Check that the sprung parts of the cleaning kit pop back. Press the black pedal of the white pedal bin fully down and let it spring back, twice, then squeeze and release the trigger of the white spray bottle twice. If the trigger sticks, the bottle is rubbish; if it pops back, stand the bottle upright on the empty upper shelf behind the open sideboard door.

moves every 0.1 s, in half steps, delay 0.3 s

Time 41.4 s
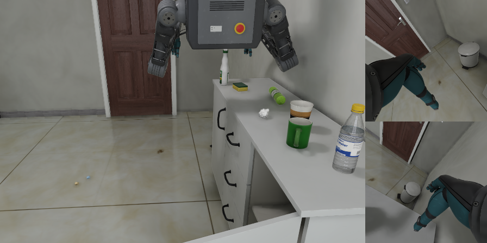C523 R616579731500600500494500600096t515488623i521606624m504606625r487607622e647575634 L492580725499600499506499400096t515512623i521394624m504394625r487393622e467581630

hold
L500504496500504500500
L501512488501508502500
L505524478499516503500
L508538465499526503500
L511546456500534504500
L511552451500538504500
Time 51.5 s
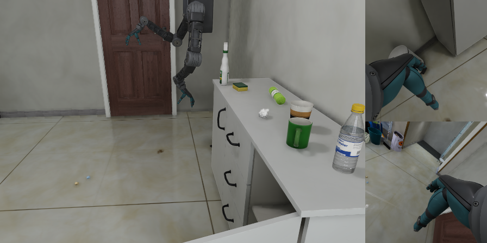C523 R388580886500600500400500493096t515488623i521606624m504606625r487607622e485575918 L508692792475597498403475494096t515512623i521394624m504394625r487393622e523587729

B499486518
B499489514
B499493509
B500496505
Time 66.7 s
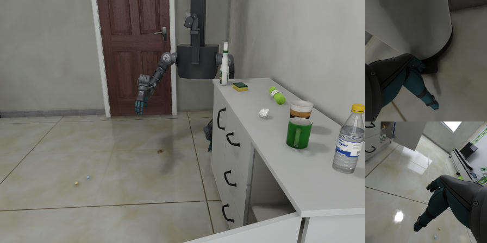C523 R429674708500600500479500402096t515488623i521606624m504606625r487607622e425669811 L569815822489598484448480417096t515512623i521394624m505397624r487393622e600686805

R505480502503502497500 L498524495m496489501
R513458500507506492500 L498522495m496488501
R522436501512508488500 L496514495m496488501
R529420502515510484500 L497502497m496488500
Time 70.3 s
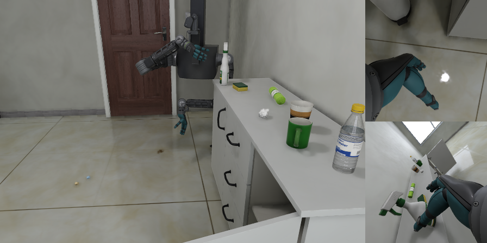C523 R547573710596523484480516403096t515488623i521606624m504606625r487607622e432609761 L490730747453568444448427455096t515512623i521394624m504393625r487393622e584676767

R510498498
R502500499499500498500
hold
R500500500
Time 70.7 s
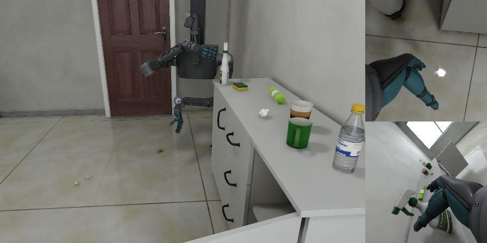C523 R554572708597516484482511402096t515488623i521606624m504606625r487607622e437611759 L485725742452566442449425457096t515512623i521394624m504393625r487393622e580674765

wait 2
Rr500499500
Ri501500500m501500500r500480501
Ri502500500m502500500r501448487
Ri502500500r502438457
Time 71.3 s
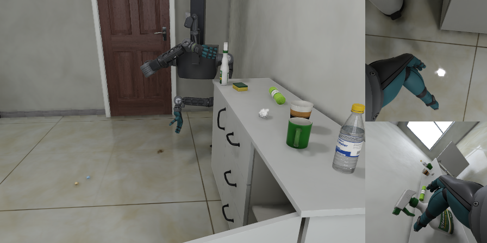C523 R554572708597516484482510402096t515488623i521606624m504606625r487606622e437611759 L485725742452566442449425457096t515512623i521394624m504393625r487393622e580674765

Rr502461448
Rr502488463
Rr501499488
Rr500500495
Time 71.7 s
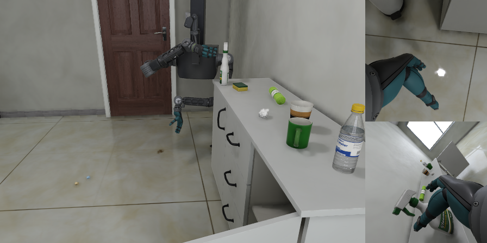C523 R554572708597516484482510402096t515488623i523606624m506606625r490540575e437611759 L485725742452566442449425457096t515512623i521394624m504393625r487393622e580674765

R502500499t500505501i500493501m500494500
R507500497t500512501i500492501m500488500
R515500495t500508501i501493501
R527500492t500506500i501495500m500495500 L500500500
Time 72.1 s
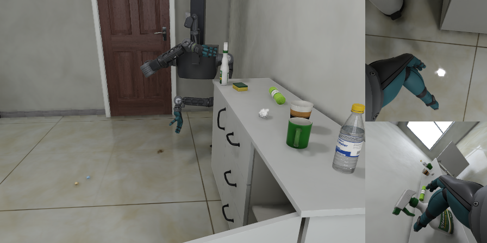C523 R554572708597516484482510402096t515491624i523601625m506603625r490540567e437611759 L485725742452566442449425457096t515512623i521394624m504393625r487393622e580674765

R534500489t500504500i500497500r500500499
R542502490500498500500t500509501i500495500m500497500r500500497
R542502490t500499500i499500500m500499500r501500500
R538502491t500497500i500501500r500500501
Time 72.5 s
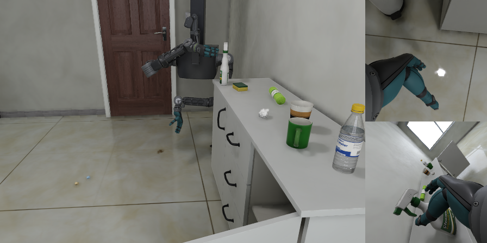C523 R560572706597516484482511402079t515501624i524594626m506595625r490540566e442610757 L485725742452566442449425457096t515512623i521394624m504393625r487393622e580674765

R532504494e527490492
R525504497
R517504499
R510504498
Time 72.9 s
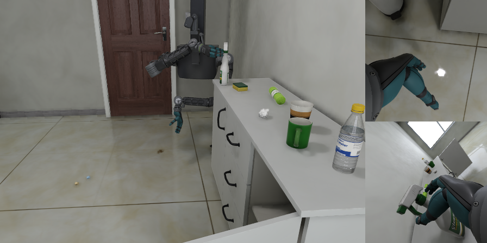C523 R567573704598516485483511402079t515500625i524594626m506594625r490540566e449609755 L485725742452566442449425457096t515512623i521394624m504393625r487393622e580674765

R505502498
hold
hold
hold
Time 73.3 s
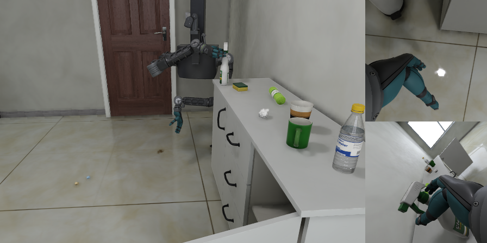C523 R570573704598516485483511402080t515499625i524594626m506594625r490540566e451609754 L485725742452566442449425457096t515512623i521394624m504393625r487393622e580674765

R500500500500504500500t500511500i500489500m500488500
R502500499500506500500
R503500501t500510500i500489500m500488500 L500500500
Rt500497500i500489500m501488500
Rt500498500i500493500m501500500
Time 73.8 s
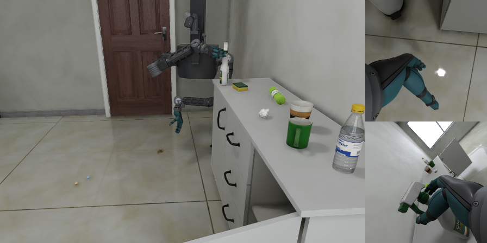C523 R570573704597516482481510402061t515507625i524584626m506583625r490540566e451609754 L485725742452566442449425457096t515512623i521394624m504393625r487393622e580674765

Rt501512499i500498499m500496498r500500499
Rt502529497i499496499m499494498r500500497
Rt502536494i499491498m499487496
Rt503528495i499488498m499485496r500500497
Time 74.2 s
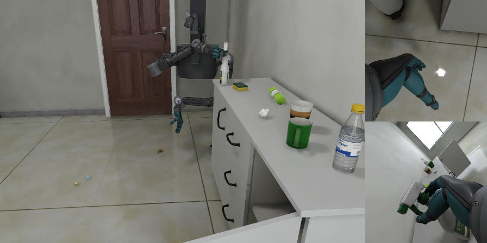C523 R570573704597516482481510402057t515508624i524580625m506580625r490540566e452609754 L485725742452566442449425457096t515512623i521394624m504393625r487393622e580674765

Rt504525493i499480496m500478494r500500497
hold
Rt504527493m499480495r500500497
Rt505529493i498486498m499484496
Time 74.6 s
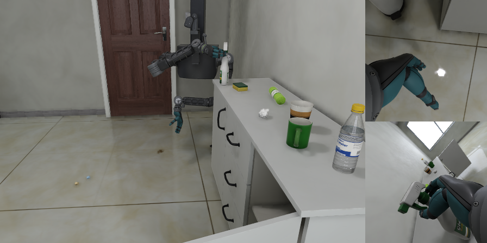C523 R570573704597516482480510402042t514518624i524575625m507575624r490540561e452609754 L485725742452566442449425457096t515512623i521394624m504393625r487393622e580674765

Rt505528493i498489498m499486496r500501497
Rt505525494i499491498m499489497
Rt505522496i499492499m499490498r500501498
Rt504519497i499493499m500491498r500501498
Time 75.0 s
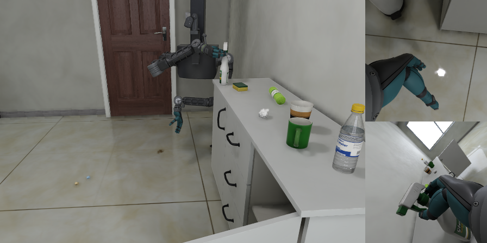C523 R570573704597516482480510402042t513516624i523573625m506573625r490541558e452609754 L485725742452566442449425457096t515512623i521394624m504393625r487393622e580674765

Rt504517497
Rt503513498i500495499m500493498
Rt501505500i500498500m500498500r500500501
Rt500499500i500501500m499501500
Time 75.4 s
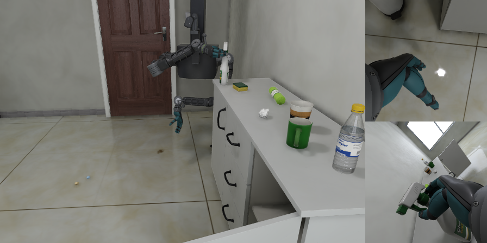C523 R570573704597516482480510402043t514516624i523574625m507574625r490542556e452609754 L485725742452566442449425457096t515512623i521394624m504393625r487393622e580674765

Rt500498500i500503500m499503500
Rt500499500i500504500m500504500
Rt501496500i500511500m500511500r500498504
Rt501498500i500511500m500511499r500499505
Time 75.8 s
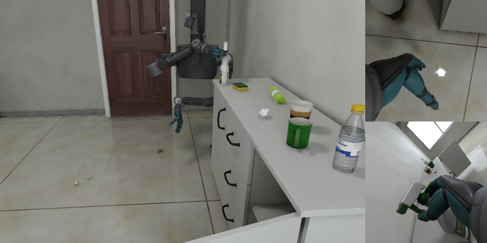C523 R570573704597516482480510402055t513508624i524578626m506578626r490542557e452609754 L485725742452566442449425457096t515512623i521394624m504393625r487393622e580674765

Rt502499500i500507500m500507500r500499506
Rt501501500i500500499m500501500r500500505
Ri500498500m500498500
Rt500502500r500500502
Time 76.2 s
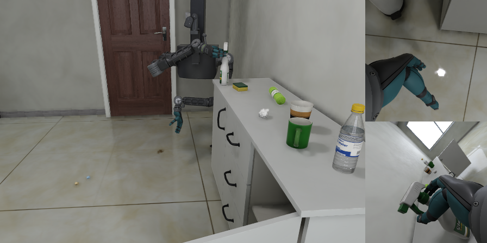C523 R570573704597516482480510402069t514505624i524589626m506589625r490541562e452609754 L485725742452566442449425457096t515512623i521394624m504393625r487393622e580674765

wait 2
Rt500501500i500489500m500488500
hold
Ri500489500m500488500
Rt501508500i500501499m500499499
